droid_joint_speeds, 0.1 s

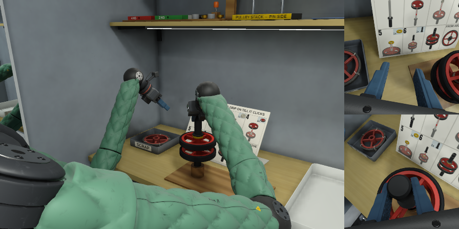R joints 61 16 -53 90 -126 69 6, 921 127 281, 45 56 -70, 78 -63 0, 31. L joints 42 1 15 99 14 -101 153, 934 338 290, 65 -24 -72, -34 -94 0, 40. Torso joints 780. Base. Camera 11 -597 680, 68 66 -31, 69 -72 -2

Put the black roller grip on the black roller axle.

[0.06, -0.01, 0.02, -0.01, 0.03, 0.05, 0.01, 1.00, 0.00, 0.00, 0.00, -0.01, 0.00, 0.00, 0.00, 0.63, -0.001, 0.000, 0.000, 0.00]
